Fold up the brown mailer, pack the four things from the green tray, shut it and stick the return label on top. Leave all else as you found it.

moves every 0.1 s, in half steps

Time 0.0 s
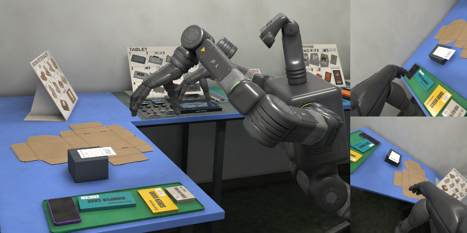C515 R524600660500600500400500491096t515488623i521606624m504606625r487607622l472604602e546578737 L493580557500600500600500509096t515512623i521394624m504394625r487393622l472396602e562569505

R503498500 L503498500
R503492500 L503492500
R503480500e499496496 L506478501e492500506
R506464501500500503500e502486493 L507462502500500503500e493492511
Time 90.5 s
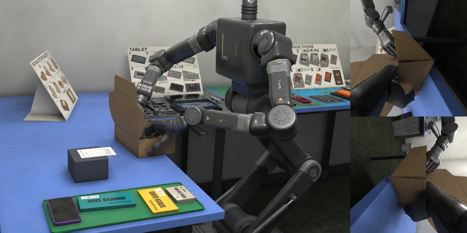C515 R457645701438570464547495412004t511539623i521557624m504559624r487560621l472560609e489588811 L484643652435568466549504413024t515469623i521431625m504428624r488432622l472430609e596603617

Lt501493498i500506499r500502500
Lt501492498i499507499m500502500
Lt501492498m500502500l500501500
Lt501490497i499508498
Lt502488497i500510498m500503500r500501500l500502500
L497500497t502486496m500503499r500502500
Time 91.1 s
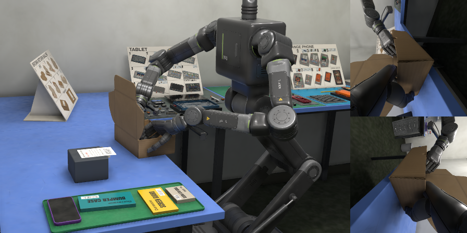C515 R457645701438570464547495412004t511538623i521557624m504559624r487560621l472560609e489588811 L484643652435568466549504413021t515468623i520432625m504432624r488434622l472432609e596603616

L499500496
L501498494i500512497l500501500
L502498493t502485495i499515496m500502499
L502498490t502484495
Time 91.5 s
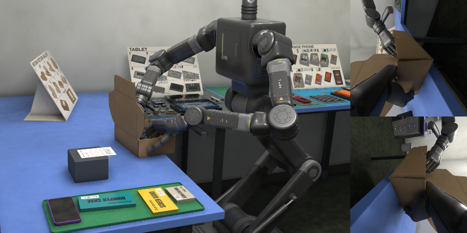C515 R457645701438570464547495412004t511539623i521557624m504559624r487560621l472560609e489588811 L484642652435568467549504413018t516465623i521431625m504433624r488435622l472433609e596602616

L502498490t502483494i499517495m500504499r500501500l500501500
Lt502483494i500519495m500505499
Li500520494l500501500
Lt502482493i499521494m500507498r500502499
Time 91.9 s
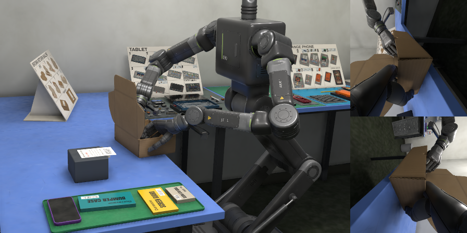C515 R457645701438570463547495412004t511539623i522557624m504559624r487560621l472561609e489588811 L485642651435568467549504413017t516463623i521430626m504433624r488436622l472434609e597602615

Lt502481492i499522493
hold
Lt502479491i499523493r500504499
L498500491
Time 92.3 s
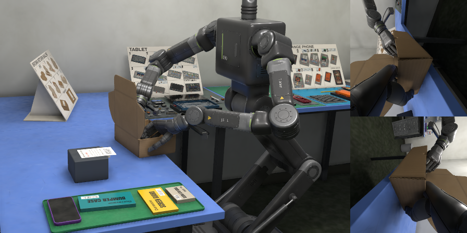C515 R457645701438570463547495412004t511539623i522557624m504559624r487560621l472561609e489588811 L485642651435568467549504413016t516463623i521431626m504433624r488437621l472435609e597602615

Lt502478490i499524492m500508497
L499498490t503477489r500504499
L499498490t503476489i499525491
L499498490
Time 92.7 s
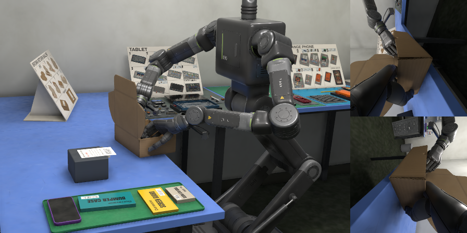C515 R457645701438570463547495412004t511539623i522558624m504559624r487560621l472561609e489588811 L485641651435568467548504413015t516463622i520431626m504434624r487437622l472435609e597601615

hold
hold
Lt503475489i500525492m501510497r501505498l500501500
Ll500503500
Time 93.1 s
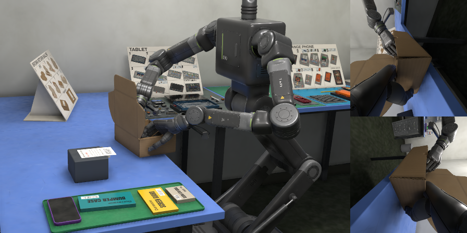C515 R457645701438570463547495412004t511539623i522558624m504559624r487560621l472561609e488588811 L485641651435568467548504413008t516460622i520437625m504437623r487438621l472435609e597601615

L496502493
L497504497t502477489m500505499r501505499l500504500
L497506497
hold
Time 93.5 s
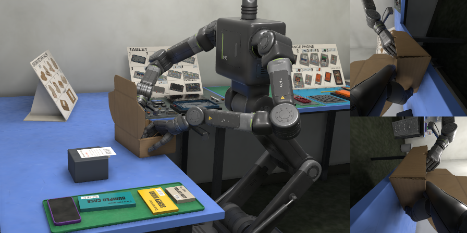C515 R457645701438570463547495412004t511539623i522558624m504559624r487560621l472561609e488588811 L485642650435568467549504413004t516458622i520440624m505439623r488439621l472438609e597601615

L495500497i500518493m500507498r500506498l501502500
L496494495
hold
L496496495t502476488i501518493m500507497l501503499
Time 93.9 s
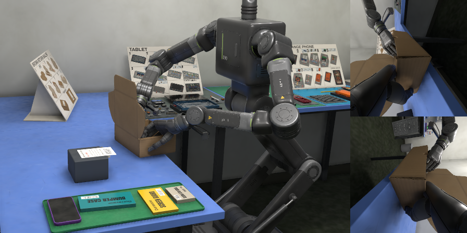C515 R457645701438570463547495412004t511539623i522558624m504559624r487560621l472561609e489588811 L485642650435568467548503413004t516459622i519441624m504439624r488439621l472438610e597601615

L496498495
hold
hold
L496506495t500480492i498515495m500506498r501505499l500501500
L496520495t499484494i498513495m500505498r500504499
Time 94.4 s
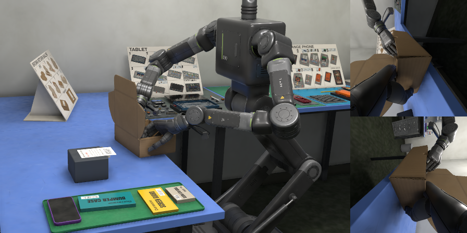C515 R457645701438570463547495412004t511539623i522558624m504559624r487560621l472561609e489588811 L485642650435568467549503413004t516459622i522441625m504440623r488439621l473439609e597601615

L495532497t499487496i498511496m500504499
L495540497t499488496
L496544495t501489496i499509497m500503499
L498536494t504486494i499507498m500501500r500501500
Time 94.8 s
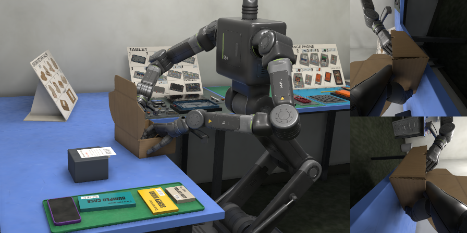C515 R457645701438570464547495412004t511539623i522558624m504559624r487560621l472561609e489588811 L485644651434568467549505413005t512461623i521442624m504441623r487440621l472439609e597602616

L498536494t505486495
L498538494t505487495i500506498
L498538494
L498538494m500501500
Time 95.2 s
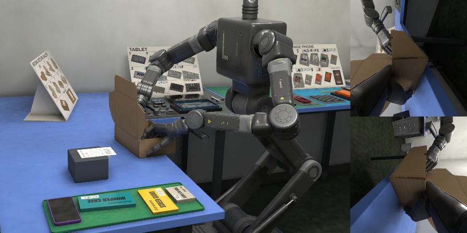C515 R457645701438570464547495412004t511539623i522558624m504559624r487560621l472561609e488588811 L485645651435569468549505413005t511462623i521442624m504440624r487440621l472439609e596602616

L498540494t506488496i500505498m500500501
Lm500499500
Lm500500499
Lm500500499
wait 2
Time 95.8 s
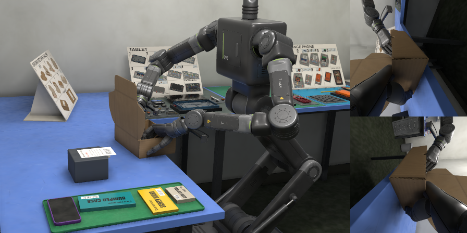C515 R457645701438570464547495412004t511539623i522558624m504559624r487560621l472561609e488588810 L485646651436570468549505413006t511462623i521443624m504440623r487440621l472440609e596602615

R496516508500500503500 L502520493497500503500t506485495i500506498m500501500r501502500l500501500
R496506511500500500500t506517494i499493498 L502504496498500501500t506484494i500507498
R486504514498504501500 L485500497498504501500t506484494m500502500
R474504522498508501500 L466502503498510504500r500503499l500502500
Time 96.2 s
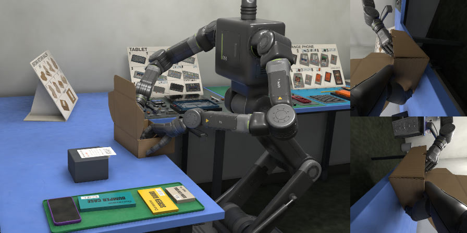C515 R456645702438570465545495411005t512540623i521559625m504560625r487561621l472561609e488588812 L483645651437571469548505413005t512460623i521441625m504440624r488440622l473439610e595602615

R465504527498512501500t505515494r501497499 L450502505498512504500i499509497
R459504526498512501500 L443502506500512503500i499510497m500503499
R461504525498512501500i499491497m501494498 L443502503500512503500l500503499
R465504521498512501500 L452502501500512503500
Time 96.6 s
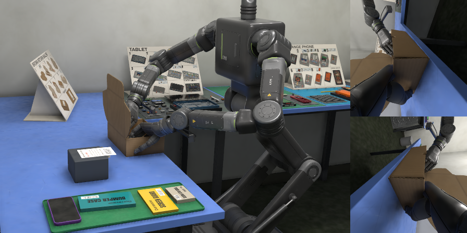C515 R449645706436570470538495408005t512540623i521559625m504560625r488561621l472562609e490588813 L472645653434571474541505409005t512461623i521442625m504440624r488440622l473440610e584599614

R477506516 L470502499
hold
hold
hold
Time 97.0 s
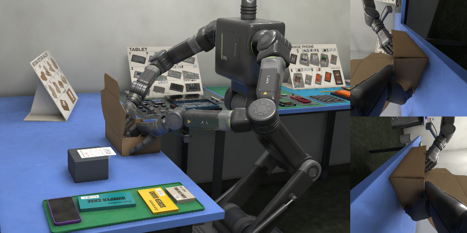C515 R448645706435570471536495407005t512540623i521559625m505560625r488561621l472562609e490589813 L469645653434571476539505408005t512461623i521442625m504440624r488440622l473440609e580598614

Lt503484494l499502500 B501503496
B505512486
B510526470
B516539456
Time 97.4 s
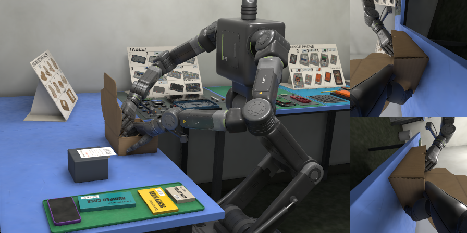C515 R446645708433570475531495405005t512540623i521558625m505560625r488561621l472562609e494589812 L465645654432571479534505406005t512460623i521441625m504440624r488440622l472439610e575598609

R497506497 Li500511496m500504499l500503499 B520548444
B524554437
B525557433
B525557434
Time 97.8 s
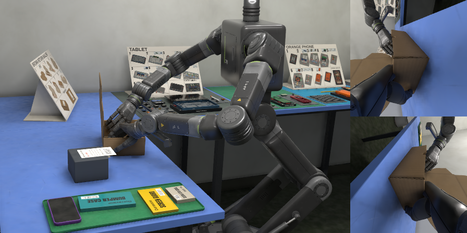C515 R443645707430570487513495401005t512540623i521558625m505560625r488561621l472562609e508589802 L452645650430571492516505401005t512461623i522442625m504440625r488440622l473440609e553598588

B522552439
B518543449
B514532462
B508519478
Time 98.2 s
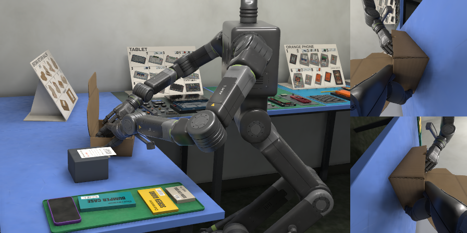C515 R441645707429570497499495400005t512540623i521558625m505560625r488561621l472562609e519589792 L441645649429571502502505400004t512461623i522442625m504440625r488440622l473440609e530598573

hold
hold
hold
hold
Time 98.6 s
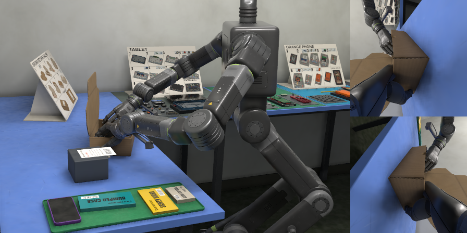C515 R441645708429570497499495400005t512540623i521558625m505560625r488561621l472562609e520589791 L441645650429571502502505400005t512461623i522442625m504440625r488440622l473440609e528598572

hold
R500500497500500500500 L500502497500500500500
Rt503514495r500498499 Lt502485494i499509496m500504498l499502500
R500502500t501505498i500497499m500498499r500499500l500499500 L500504500t501495498i499503499m500501499r500501500l500501500
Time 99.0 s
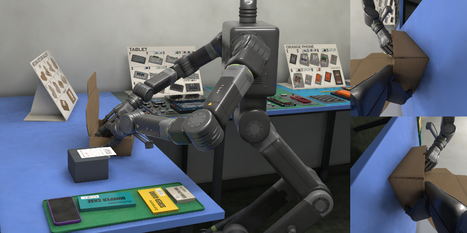C515 R441645707429571498499495400005t511539623i521558625m505559625r488561621l473561609e520588791 L441645650430571502502505400005t512461623i522442625m504441624r488440622l473440610e528598572

Rt500500499i500501500m500501500r500501500l500501500 Lt500501500i500499500m500499500r500499500l500499500
Rt500499500i500502500m500502500r500502500l500502500 Li500498500m500498500r500498500l500498500
Rt501499500i500503500m500503500r500503500l500503500 L500504497t500501500i501498500m500497500r500497500l500497500
Rt501498500i500503500m500503500r500503500l500503500 Lt500502500i500497500m500497500r500497500l500497500
Rt501493500i500506500m500506500r500506500l500507500 Lt501507500i500494500m500494500r500494500l500493500
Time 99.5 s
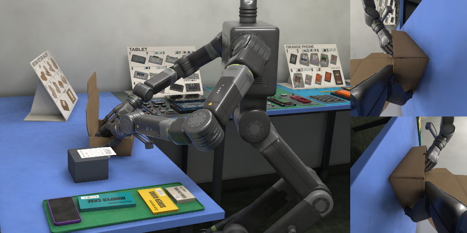C515 R440645707429570497499495400010t512537623i521561625m505562625r488564621l473564609e520588791 L441645650430571502502505400010t511463623i522439625m504438624r488437622l473437610e528598572

Rt502489501i500508501m500507501r500507500l500508500 Lt502511501i500492501m500492501r500493500l500492500
Rt502490501m500505500r500505500 Lt503510501i500493500m500495501l500492500
Rt502493501 Li499496500m500497501
hold
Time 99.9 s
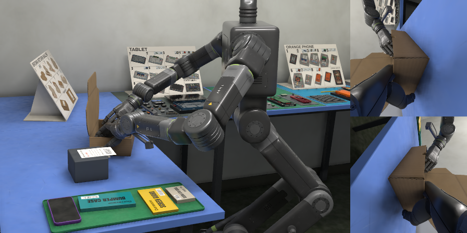C515 R440645708429570497498495400028t514526624i521569626m505569625r488570621l473572609e520589791 L441645650430571502502505400028t514474624i522431625m504431625r487431622l473428610e528598572

Lt501502500l499500500
R502500499t501499500m499501500 L502502499
R502496499501498502500 L502496499500502503500
R503492497503498503500 L501492502499502506500
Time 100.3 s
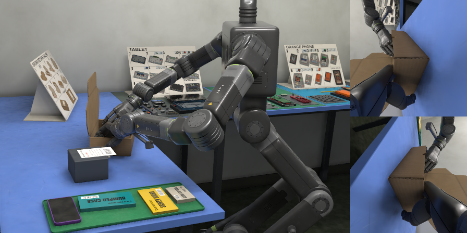C515 R441645707429570497499495400030t515524624i521569626m504569625r488570621l473572609e520588791 L441645650429571502502505400030t515476624i521431625m504431625r487430622l472428610e528598572

R502486496502498506500 L503486503498502507500
R506482495501498504500 L507480505
R516464497502498499500 L517462502499500498500
R526446499501498492500t500497500i500504499m500503500r500503500l500503500 L528444500499500490500t500503500i500496500m500497500r500496500l500497500
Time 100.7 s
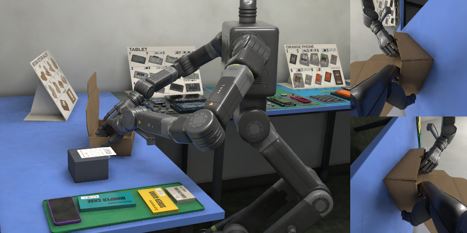C515 R442640707428570497500497400030t515524624i521569626m504570625r488570621l473572609e520588792 L443640651429570502501504400030t515476624i521431625m504431625r487430622l472428610e529598571

R528434505499498480500t500491500i500509499m500509500r500509500l500509500 L532428494499502477500t500509500i500491500m500491500r500491500l500491500
R528432508500498469500t500497500i500503500m500503500r500503500l500503500 L529426488500502466500t500503500i500497500m500497500r500497500l500497500
R526434515501500463500t500494500i500506500m500506500r500506500l500505500 L524434482502498462500t500506500i500494500m500494500r500494500l500494499
R525440518499502464500t500491500i500509500m500508500r500508500l500506500 L522448479503492463500t500509500i500491500m500491500r500492500l501494500
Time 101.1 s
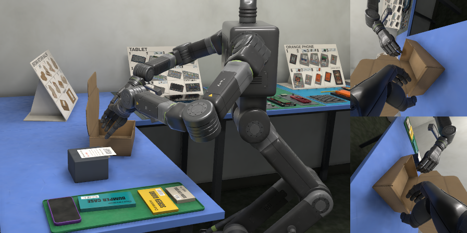C515 R448627709444583497500497400043t515518624i521576625m504576625r488576622l473578610e517575796 L449627648446584502502504400043t515482624i521424625m504424625r487423622l472422609e526589567

R522456520496514470500t500490500i500511500m500510500r500510500l500508500 L519464482505480472500t500515500i500485500m500485500r500486500l500486499
R518470519492526478500t500492500 L513478484509470480500t500518500i500483500m500483500r500484500l500484497
R518482522492534484500l500503500 L511490485510464484500t500518500i500483500m500482500r500482499l500485495
R518486524492534484500l500503500 L509494482508462485500t501517499i500484499m500482500r500483499l500490495
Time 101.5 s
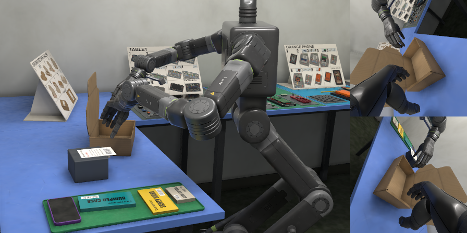C515 R452622713457590501482493402062t515509624i521585625m504585625r488585622l473586610e519571799 L452624645458591498524509403085t515503624i521403626m504403626r487403622l473403606e527587565

R516488526492534484500r500501500 L510494481508462485500t500512499i500489499r500490500l500493496
R515488527493536485500 L510496478508462485500r500494500l499494497
R518486524491536486500 L510496478508462485500r500497500l499494497
R519488526491534486500 L510496478508462485500
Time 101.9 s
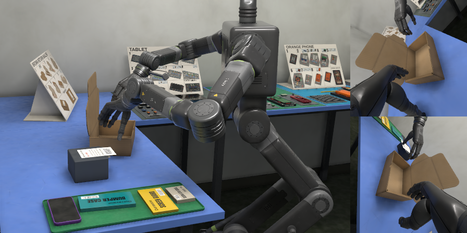C515 R456620719468595505458490410062t515508624i521585625m504585625r488586622l473588609e523571802 L454623640470595494549510414096t515512623i521395624m504394626r487394622l472397603e530588564

R517488527492534484500 L509496480510462484500
R516490528492534484500 L509496480508462485500
R515488527492536484500 L509496480508462485500
R517488527493534485500 L508496478508462485500
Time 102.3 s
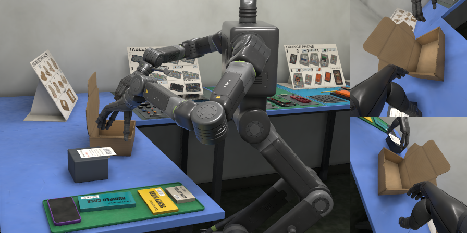C515 R459618725480598506436491423062t515508624i521585625m504585625r488586622l473588609e527570805 L456623636481598494571509430096t515512623i521395625m504394626r487393622l472396602e532589563

R517488527493534485500 L508496478510462484500
R517490527493534485500 L508498478510462484500
R516490528493536485500 L506498476508462485500
R517488527493536485500 L505498475508464485500t500495502i500503501m500503500r500503500l500502501
